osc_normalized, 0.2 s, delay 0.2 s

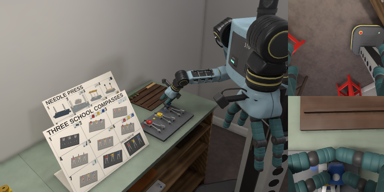R 324 -389 55, 31 -39 -86, -77 -63 1, 0, tips 19 -7 109, 19 6 108, -19 16 109, -19 -15 109. L 351 448 468, 0 0 -100, 0 -100 0, 112, tips 19 66 131, 19 -66 131, -19 -66 131, -19 66 131. Base. Camera 622 794 814, -12 -85 -51, -98 17 -5

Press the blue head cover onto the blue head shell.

[-0.001, -0.001, -0.016, 0.001, -0.005, -0.002, 1.00, 0.000, 0.000, 0.000, 0.000, 0.000, 0.000, 0.000, 0.000, 0.000, 0.000, 0.000, 0.000, 0.000, 0.000, 0.000, 0.000, 0.000, 0.000, -1.00, 0.000, 0.000, 0.000, 0.000, 0.000, 0.000, 0.000, 0.000, 0.000, 0.000, 0.000, 0.000, 0.000, 0.000, 0.000]
